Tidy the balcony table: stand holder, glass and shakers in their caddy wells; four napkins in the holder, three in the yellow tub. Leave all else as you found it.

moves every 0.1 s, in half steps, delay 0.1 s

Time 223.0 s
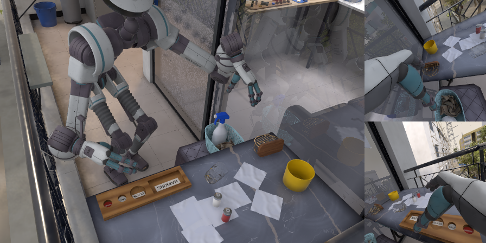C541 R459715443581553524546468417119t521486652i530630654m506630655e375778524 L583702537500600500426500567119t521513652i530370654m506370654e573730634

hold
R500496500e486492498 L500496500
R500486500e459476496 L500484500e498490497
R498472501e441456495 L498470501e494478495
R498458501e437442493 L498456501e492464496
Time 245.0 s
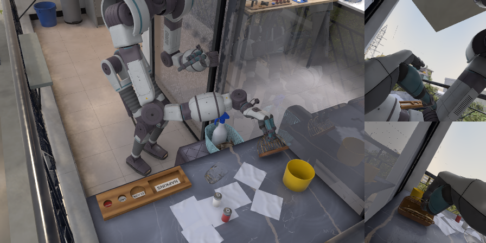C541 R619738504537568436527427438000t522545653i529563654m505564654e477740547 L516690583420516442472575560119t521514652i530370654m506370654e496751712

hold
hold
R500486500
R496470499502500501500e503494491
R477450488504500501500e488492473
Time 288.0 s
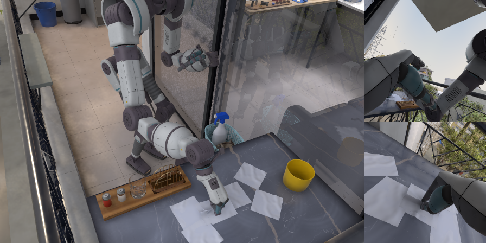C541 R548756419505600502542500409000t521544654i525564655m509554592e460732523 L516690583420516442472575560119t521514652i530370654m506370654e496751712

Rt501513496i502489496m500500496
Rm500500496
Rm500500496
R500506500m500500496
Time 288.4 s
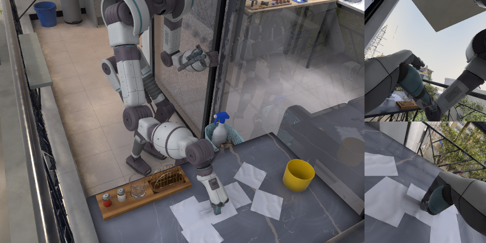C541 R548756419505600502542500409000t522543654i526561654m509554587e460732523 L516690583420516442472575560119t521514652i530370654m506370654e496751712

R500496500m500500496
R499478502m500500496
R494444506491500495500m500500497
R485412514482498492500m500501497
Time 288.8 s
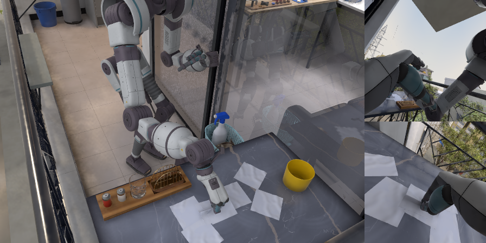C541 R548755419505600502542500409000t522543654i526561654m509554582e460732523 L516690583420516442472575560119t521514652i530370654m506370654e496751712

R460398531468484487500
R436394546462468487500m500501499
R413406557468448496500
R406412559478434503500
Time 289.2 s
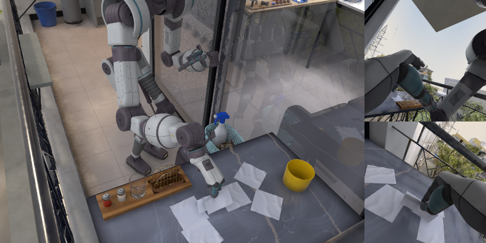C541 R541736423513598484550480416000t521543654i526561654m509555579e448736527 L517690583420516442472575560119t521514652i530370654m506370654e496751712

R405424557489424513500
R410434556498420518500
R414442556501420522500e382424437
R415450554503420522500e405424445
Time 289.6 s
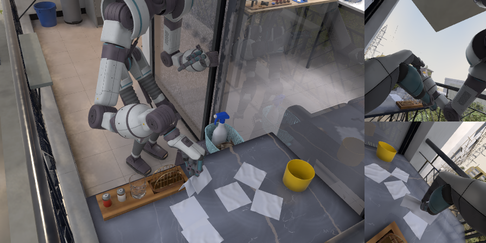C541 R524720435515597479584476451000t521543654i526561654m509555579e417729519 L516690583420516442472575560119t521514652i530370654m506370654e496751712

R417464552503420522500e424428451
R421478547503422522500e439430456
R434506541503428522500e456444468
R449524533504438520500e472458476
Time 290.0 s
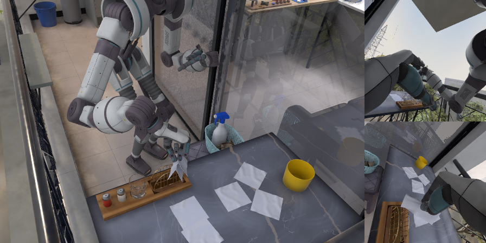C541 R507713445510598485600490501000t521543654i526561654m509555579e400715510 L516690583420516442472575560119t521514652i530370654m506370654e496751712

R468536519504458514500
R484534509504478508500t502514497
R495522503
hold
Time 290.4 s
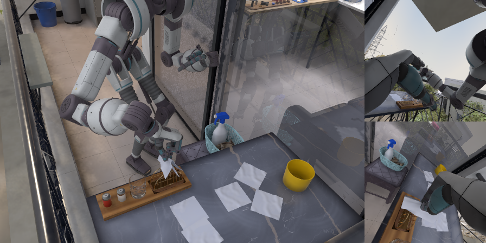C541 R500718450505599488595500532000t521543654i526561654m509555579e396710508 L516690583420516442472575560119t521514652i530370654m506370654e496751712

R500502500
Rt502514496
hold
hold
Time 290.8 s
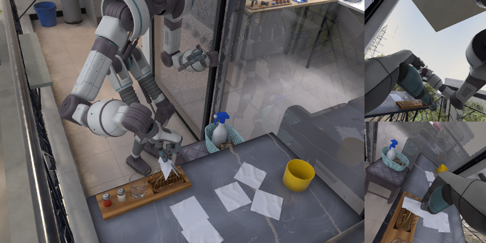C541 R500720450504599488595500532000t520544654i526562654m509555579e396710508 L516690583420516442472575560119t521514652i530370654m506370654e496751712

hold
R501510498
R503522497
R504538495
R504548495
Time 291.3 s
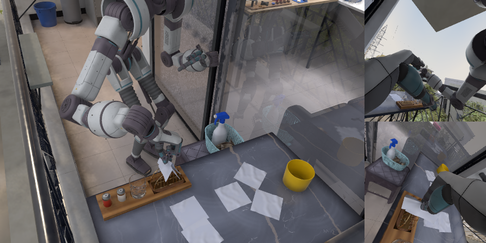C541 R500722450504599489595500532000t520544654i526562654m509555579e396711509 L516690583420516442472575560119t521514652i530370654m506370654e496751712

R503552497
R503550499
R500548500
R500546500
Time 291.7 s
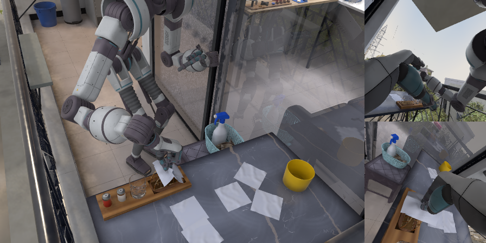C541 R500732449504599489595500532000t520544654i526562654m509555579e396714511 L516690583420516442472575560119t521514652i530370654m506370654e496751712

R500538500
R500528500
R500516500e503510509
hold
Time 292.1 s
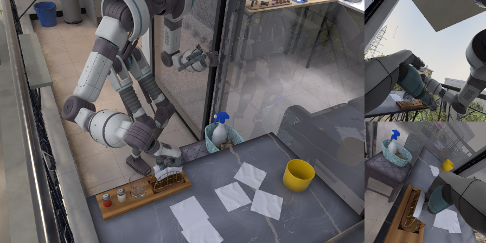C541 R500739449504599489595500532000t520544654i526561654m509555579e396716514 L516690583420516442472575560119t521514652i530370654m506370654e496751712

hold
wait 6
R500498500t501508498i500497499m500500503
R500496500t501499499i498513502m500498508
R500494500t501492499i497518501m500499509
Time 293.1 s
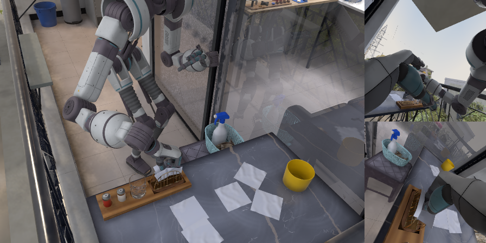C541 R500740449504599488595500532000t520544654i526562654m509555580e396717514 L516690583420516442472575560119t521514652i530370654m506370654e496751712

R500486500t501491499i497521501m500500508
R500474500t501490500i498516500m500501507
R500456500t501496500i500505499m500500504
R499442502i500499499
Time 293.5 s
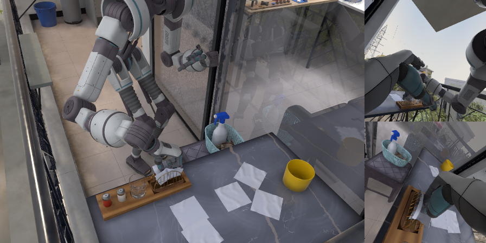C541 R500737449504599488595500532013t521535653i523582656m509554591e396716513 L516690583420516442472575560119t521514652i530370654m506370654e496751712

R499446502t500501500
R500462500
R500482500
hold
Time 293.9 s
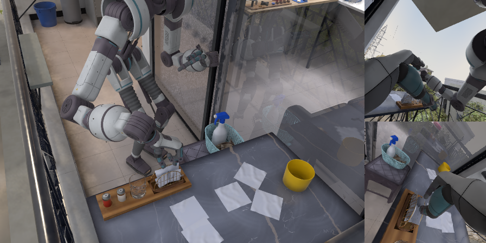C541 R500727449504599488595500532013t522534653i523581655m509554592e396713510 L516690583420516442472575560119t521514652i530370654m506370654e496751712

R500500500
hold
hold
R501488498500502500500t500496500i500504500
R505474491499506497500t500493500i499507500
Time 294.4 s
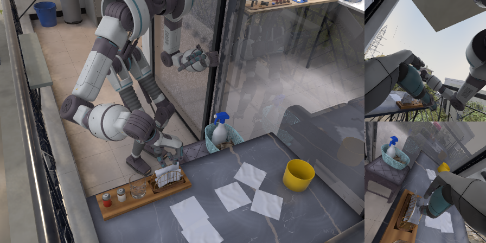C541 R500726449504599488595500532013t522535653i523581655m509554592e396712510 L516690583420516442472575560119t521514652i530370654m506370654e496751712

R516458470497522491500t500490500i499510500e516504495
R530454442495540484500t500492500i499508500e528514499
R546466414492556478500e543526504
R559484393491564476500e557532506
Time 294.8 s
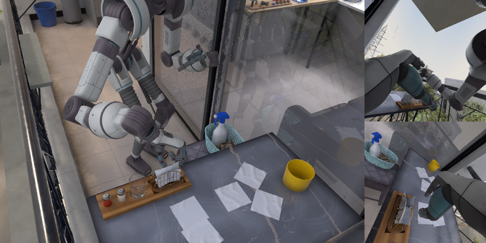C541 R504718441509599485599493514028t521525653i522592655m509554592e399713509 L516690583420516442472575560119t521514652i530370654m506370654e496751712

R565506382490566473500t500499500e570540513
R565516381489564475500e578542513
R564532384492560478500e589538511
R563544386497556482500e599530506
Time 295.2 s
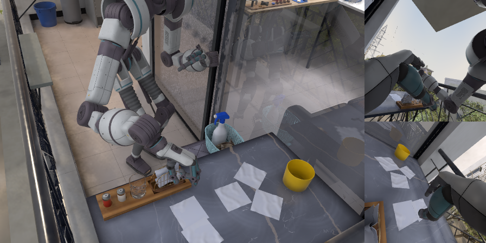C541 R517719418516596476593478472030t521523653i522593655m509554592e412719510 L516690583420516442472575560119t521514652i530370654m506370654e496751712

R560562391508550490500e607512496
R555580398517544499500e611494482
R546598412529532508500e608472467
R538608430536520512500e602454458
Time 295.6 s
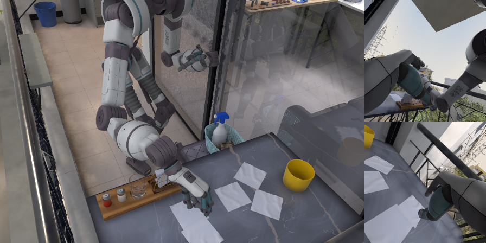C541 R528732397513597480578478442030t521523653i522593655m509554592e433721508 L516690583420516442472575560119t521514652i530370654m506370654e496751712

R525598451536510512500
R516580470528504511500
R504558487516502508500
R501538496
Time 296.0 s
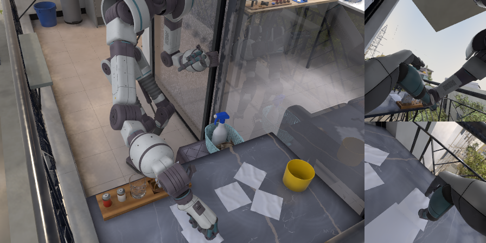C541 R533751390504600503575499434030t521523653i522593655m509554592e451711499 L516690583420516442472575560119t521514652i530370654m506370654e496751712

R500518500
R500508500
hold
hold
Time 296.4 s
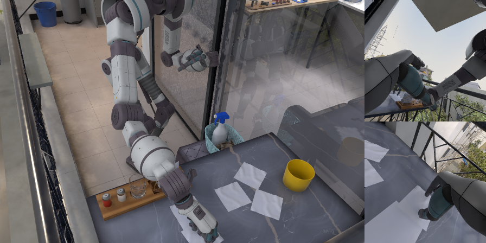C541 R533754389504600504575500434030t521523653i522593655m509554592e453710499 L516690583420516442472575560119t521514652i530370654m506370654e496751712

hold
Rt500502500i500497500
R500508500t500505500i500494500
R500514500
R500514500t500504500i501494500
R500506500t500503500i501494500
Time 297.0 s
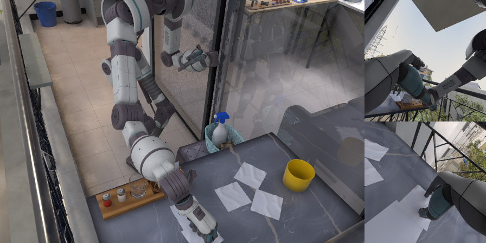C541 R533756390504600504575500434023t521527653i522588655m509554592e453710499 L516690583420516442472575560119t521514652i530370654m506370654e496751712

R500504500t500503500i501494500
Rt500504500i501494500
R500506500t500504500i501494500
R500508500t500504500i501494500
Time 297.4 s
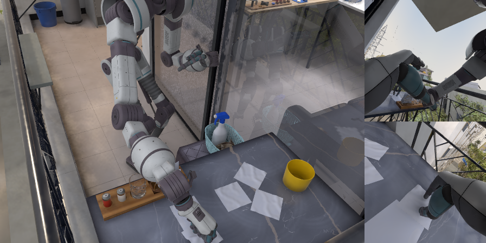C541 R533756389504600504575500434017t522531653i523581655m509554592e453711499 L516690583420516442472575560119t521514652i530370654m506370654e496751712

Rt500504500i501494500
Rt500504500i501493500
R499510502t500504500i501493500
Rt500504500i501493499
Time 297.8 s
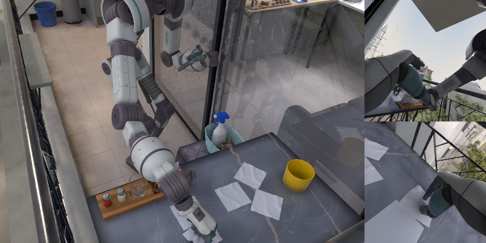C541 R533756389504600503575499434009t522535653i524576656m509554592e453711499 L516690583420516442472575560119t521514652i530370654m506370654e496751712

Rt500504500i501492499
Rt499505500i500493499
Ri500495500
R500510500t500505500i501495499
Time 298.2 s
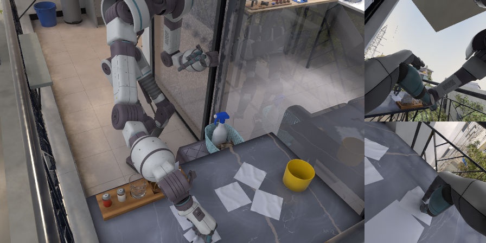C541 R533756390504600503575499434001t522539653i525567655m509554592e453711500 L516690583420516442472575560119t521514652i530370654m506370654e496751712

Rt500506500i501495499
Rt500506500
Rt500507499
Rt500505499
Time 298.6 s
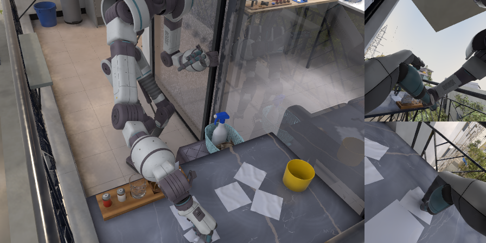C541 R533756390503600504575500434000t521543654i525563655m509554592e453710499 L516690583420516442472575560119t521514652i530370654m506370654e496751712

Rt501509497i501494498m500500499
R501504498t501513497i501490497m500499496
R501490498t501514496i502489496
R499462504494500498500m500500496
R494426513485500495500t501515496i502489496m500500496
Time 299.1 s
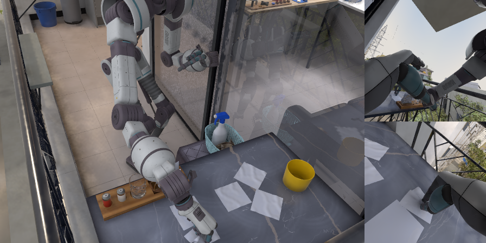C541 R533754390504600503575499434000t522543654i526562654m509553588e452711499 L517690583420516442472575560119t521514652i530370654m506370654e496751712

R482406534473494491500m500500496
R466400563464486488500m500500496
R452408587465474490500m500500496
R444416599478464497500m500500496
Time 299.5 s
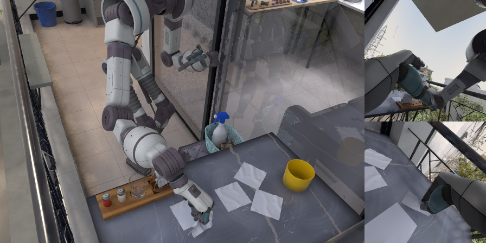C541 R529737397510598484578483440000t522543654i526562654m509554584e440718504 L517690583420516442472575560119t521514652i530370654m506370654e496751712

R439422602492454504500m500501497e399500513
R437432606503448509500m500501498
R437438607511444512500m500502498
R436442609514442515500
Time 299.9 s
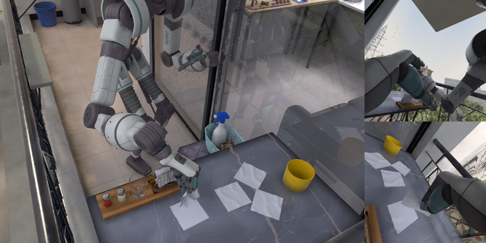C541 R515720420512598482595483472000t522543654i526562654m509555579e415719508 L517690583420516442472575560119t521514652i530370654m506370654e496751712

R434452611517438518500e442456478
R432470614518434521500e451460482
R440502602518438521500e461472489
R456544574516450516500
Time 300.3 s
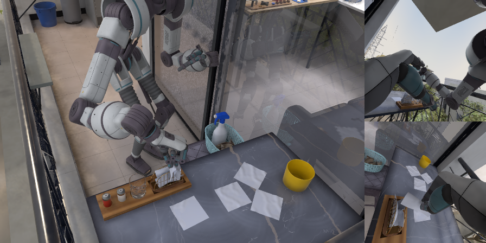C541 R504714440506600493600495508000t521543654i526562654m509556579e406713506 L516690583420516442472575560119t521514652i530370654m506370654e496751712

R473576542513468511500
R488582517508484507500
R496578505
R500570500
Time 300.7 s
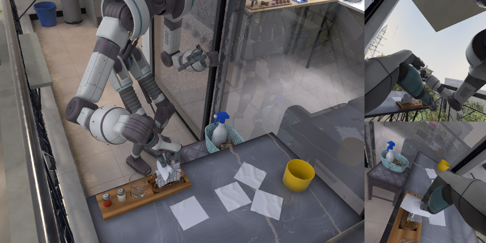C541 R499727448500600499596500527000t521543654i526562654m509556579e401713508 L516690583420516442472575560119t521514652i530370654m506370654e496751712

R499566502
R500552500
R500534500e504516514
R500516500
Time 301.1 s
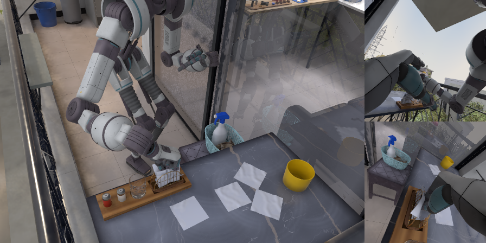C541 R499739448500600500596500527000t521543654i526562654m509556579e400717512 L516690583420516442472575560119t521514652i530370654m506370654e496751712

hold
hold
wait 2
R500498500
Rt501511497i501496499m500499503
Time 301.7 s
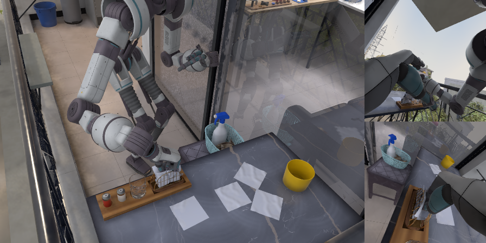C541 R499740448500600500596500527000t521543654i526562654m509556579e401718513 L516690583420516442472575560119t521514652i530370654m506370654e496751712

R500496500t500501498i498508500m500500507
R500496500t500493499i497517501m500499512
R500486500t500490499i497518499m500498510
R500474500t500491500i498513500m500500506
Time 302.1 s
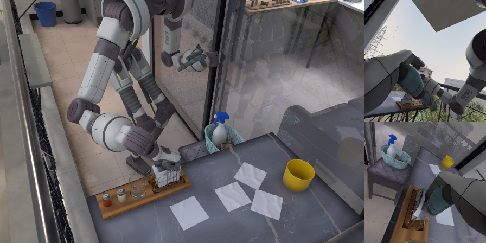C541 R499739448500600500596500527003t521541653i524573655m509555588e401718513 L516690583420516442472575560119t521514652i530370654m506370654e496751712

R500454500t500496500i499505500m500500503
R500442500
R500446500
R500462500
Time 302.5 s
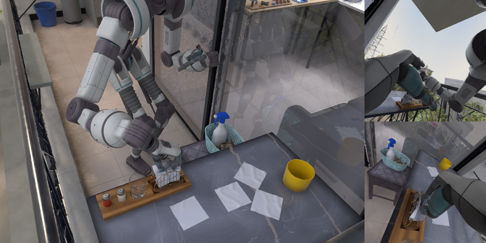C541 R499730448500600500596500527013t521534653i523582655m509554593e401715510 L516690583420516442472575560119t521514652i530370654m506370654e496751712

R500482500
hold
hold
hold
R501486498t500497500i499503500
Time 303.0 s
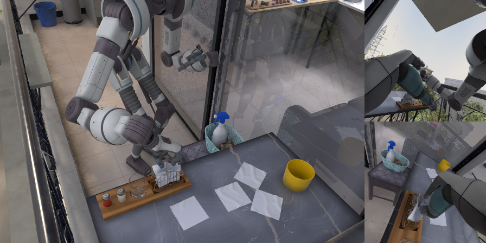C541 R499726448500600500596500527013t521534653i523582655m509554593e401713508 L516690583420516442472575560119t521514652i530370654m506370654e496751712

R504472493497500497500t500493500i499507500
R520464473485500493500t500490500i499510500
R536474449475500487500t500491500i499508500
R553510425467500485500t500495500e535512497
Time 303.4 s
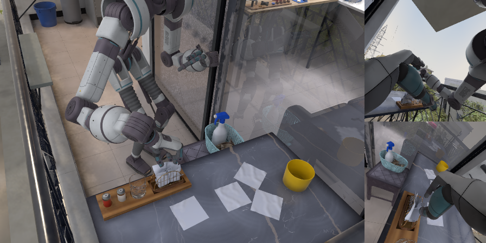C541 R500722446502600496596499527023t521528653i522588655m509554593e402712507 L516690583420516442472575560119t521514652i530370654m506370654e496751712

R561550413465500484500
R564584410475500487500
R560590410485500493500
R551592422508500503500e574484468
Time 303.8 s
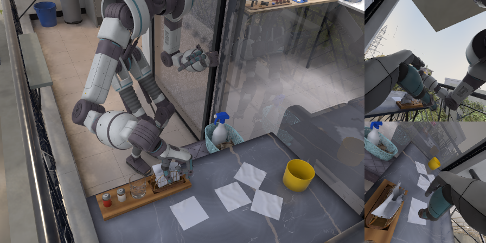C541 R512729429511597477596496528030t521523653i522593655m509554593e410715506 L516690583420516442472575560119t521514652i530370654m506370654e496751712

R542588432525500513500
R531576445537500516500
R523564463540500518500
R513548481531500515500
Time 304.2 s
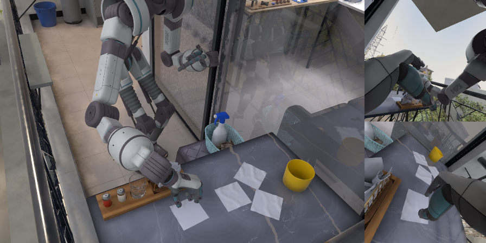C541 R520746416505599490596497528030t521523653i522593655m509554593e428709498 L516690583420516442472575560119t521514652i530370654m506370654e496751712

R504536493516502509500
R500526500
hold
hold
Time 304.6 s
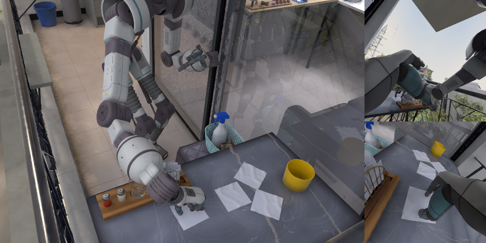C541 R522754414499600506596500527030t521523653i522593655m509554593e440704494 L516690583420516442472575560119t521514652i530370654m506370654e496751712

hold
R500502500t500503500i500497500
R500508500t501507500i501494500
R500514500i501494500
